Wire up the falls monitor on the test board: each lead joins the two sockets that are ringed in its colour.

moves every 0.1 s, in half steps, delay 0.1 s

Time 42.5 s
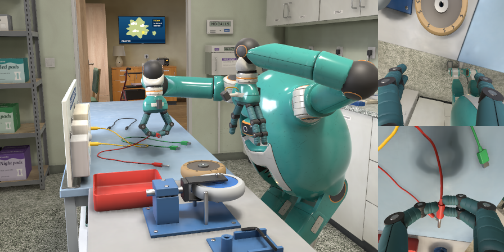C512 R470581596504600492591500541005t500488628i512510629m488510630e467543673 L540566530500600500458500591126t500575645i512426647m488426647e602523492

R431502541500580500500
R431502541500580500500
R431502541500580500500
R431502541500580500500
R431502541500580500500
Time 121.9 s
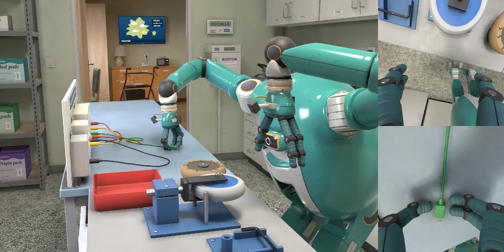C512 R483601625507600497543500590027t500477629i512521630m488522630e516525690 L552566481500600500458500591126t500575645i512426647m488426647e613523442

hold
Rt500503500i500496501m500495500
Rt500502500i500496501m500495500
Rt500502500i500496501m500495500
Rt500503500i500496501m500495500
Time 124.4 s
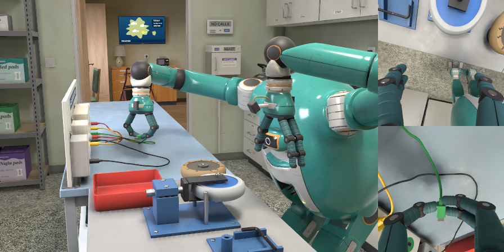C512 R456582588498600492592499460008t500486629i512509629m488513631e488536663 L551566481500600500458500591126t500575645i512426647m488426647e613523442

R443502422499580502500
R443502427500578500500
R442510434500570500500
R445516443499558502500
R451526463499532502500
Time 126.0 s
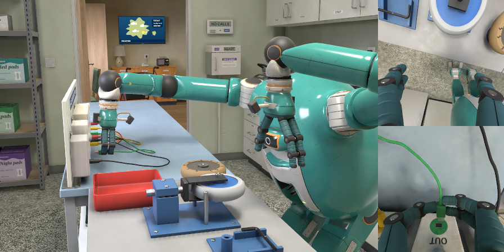C512 R432588564489599496532500405008t500486629i512509629m488513631e478540629 L551566481500600500458500591126t500575645i512426647m488426647e613522442

R490500500498506506500
R490500500
R488498499
R487498498
R490500497
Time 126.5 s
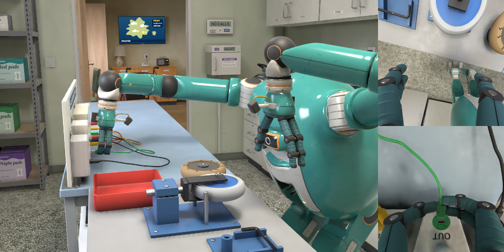C512 R429588564486599495529500404008t500486629i512509629m488513631e478540629 L551566481500600500458500591126t500575645i512426647m488426647e613522442

R490500497
R488500499
R487500498
R485500496
R484498498
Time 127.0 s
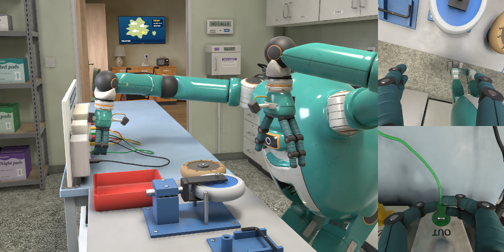C512 R427588563486599496529500404008t500486629i512509629m488513631e478540626 L552565481500600500458500591126t500575645i512426647m488426647e614522442

R480498497
R478498496
R481500496m500479488
R475500496
R472500497
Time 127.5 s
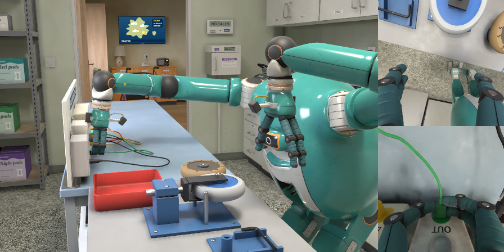C512 R426588563486599496529500404008t500486629i512509628m488513631e478540624 L552565481500600500458500591126t500575645i512426647m488426647e613522442

R497502500
hold
hold
hold
hold
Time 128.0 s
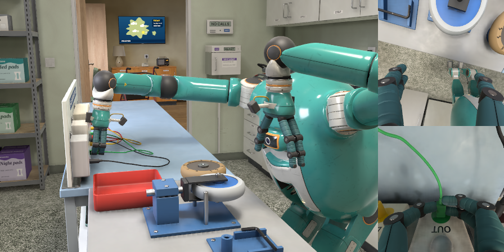C512 R426588562485599496528500404008t500486630i512509629m488513631e478540625 L551565481500600500458500591126t500575645i512426647m488426647e613522442

hold
R498502499
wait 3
R500500500500500500500
hold
hold
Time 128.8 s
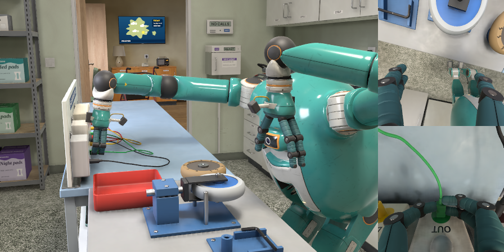C512 R426588562485599496528500404008t500486630i512509628m488513632e478540625 L551566481500600500458500591126t500575645i512426647m488426647e613522442

hold
Rt500521484i500485492
Rt500517488i500490494m500484490
Rt500506495i500499499m500494496
Rt500497500i500507502m500503499
Rt500496500i500508502m500504499
Rt500496500i500508502m500504499
Rt500497500i500504501m500503499
Rt500499500m500501500
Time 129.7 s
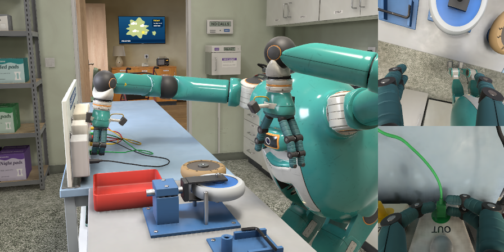C512 R426588562485599496528500404017t500482629i512517631m488517630e478540625 L551566481500600500458500591126t500575645i512426647m488426647e613522442

hold
R500488500i500499500
R500474503
R503458502
R506450502
R506456502
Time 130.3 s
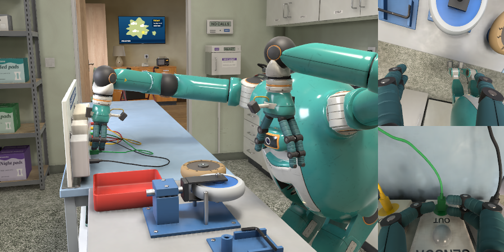C512 R426582563485599495528500404018t500482629i512517631m488517630e478538625 L551566481500600500458500591126t500575645i512426647m488426647e613522442

R506470502
R503484502
R500494500
hold
hold
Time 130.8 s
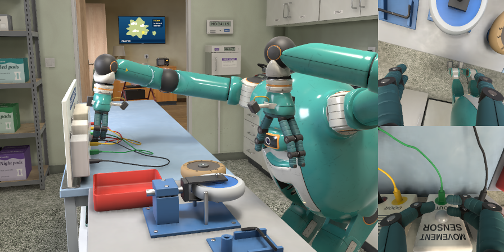C512 R427575563485599496528500404018t500482629i512517631m488517630e479534625 L551566481500600500458500591126t500575645i512426647m488426647e613522442

hold
hold
hold
R501502498
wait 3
R522492504t500493500i500508500m500508500
R550482510t500484502i500516502m500516502
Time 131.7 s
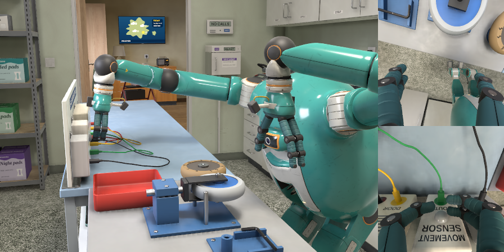C512 R428575563485599496528500404019t500481629i512517631m488517630e479534625 L551566481500600500458500591126t500575645i512426647m488426647e613522442

R572472517i500515501
R587466521
R593464520m500504500
R593464520500500497500
R588468519
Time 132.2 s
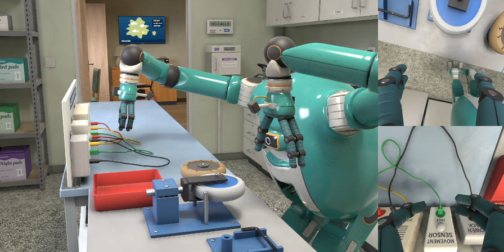C512 R449567568484599495528500404050t500466631i512532632m488533632e480531638 L551566481500600500458500591126t500575645i512426647m488426647e614522442

R580470517e514470531
R562476514e517462528
R546482509
R524490505
hold
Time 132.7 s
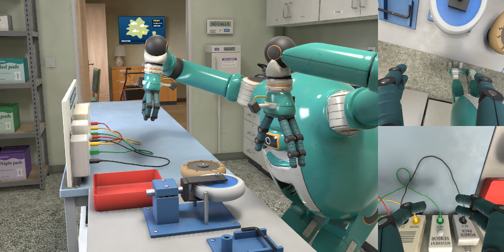C512 R466560572485599495528500404050t500465631i512533632m488533632e484524647 L552565481500600500457500591126t500575645i512426647m488426647e614522443

R500500500
hold
hold
hold
R500500500
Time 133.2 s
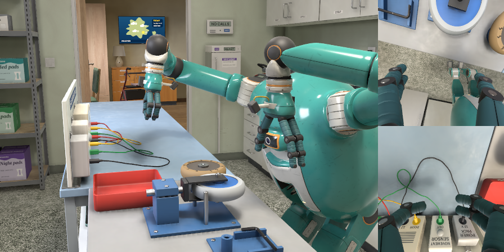C512 R467560572485599495528500404050t500465631i512533632m488533632e484524647 L552566481500600500458500591126t500575645i512426647m488426647e614522442

hold
hold
hold
hold
hold
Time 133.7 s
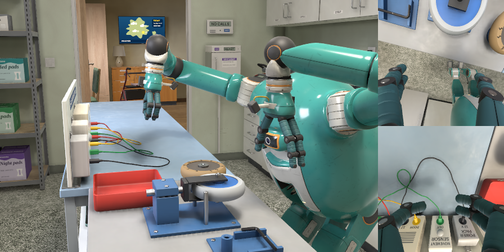C512 R467560572486599495528500404050t500465631i512533632m488533632e484524647 L551566481500600500458500591126t500575645i512426647m488426647e614522442

done
